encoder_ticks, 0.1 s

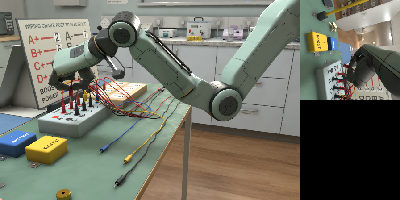R joints -33 30 103 -30 -83 -22, 700 255 880, 43 -47 -77, 82 55 12, 0, tips 21 43 128, 25 66 131, 8 54 76, -14 51 67. Torso joints 463. Base. Camera 235 881 1084, 31 -90 -30, -94 -33 1
1669,2389,3220,1707,1105,1793,0,21,43,128,25,66,131,8,54,76,-14,51,67,463,0,0,2048

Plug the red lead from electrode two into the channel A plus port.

1669,2376,3162,1635,1238,1706,0,23,52,124,27,56,125,8,53,77,-13,51,67,463,0,0,2048
